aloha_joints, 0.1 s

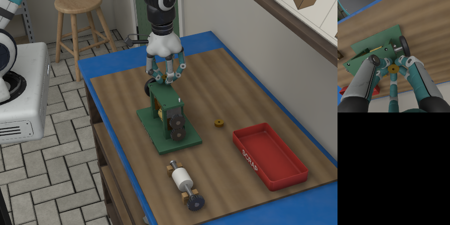R joints -33 34 111 1 34 6, 472 275 152, 0 0 -100, 89 46 0, 22, tips 0 -19 146, 17 -6 147, 11 15 146, -11 15 146, -19 -6 146. Torso joints 780. Base. Camera 362 -1067 986, 7 81 -58, 99 -12 -6
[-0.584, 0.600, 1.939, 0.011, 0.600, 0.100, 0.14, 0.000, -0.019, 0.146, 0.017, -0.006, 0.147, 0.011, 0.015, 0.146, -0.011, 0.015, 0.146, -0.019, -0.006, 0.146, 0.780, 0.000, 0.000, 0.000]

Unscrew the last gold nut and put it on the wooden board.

[-0.585, 0.597, 1.941, -0.003, 0.599, -0.351, 0.05, 0.000, -0.006, 0.138, -0.003, 0.001, 0.135, -0.001, -0.001, 0.135, 0.001, 0.000, 0.135, -0.001, 0.000, 0.135, 0.780, 0.000, 0.000, 0.000]
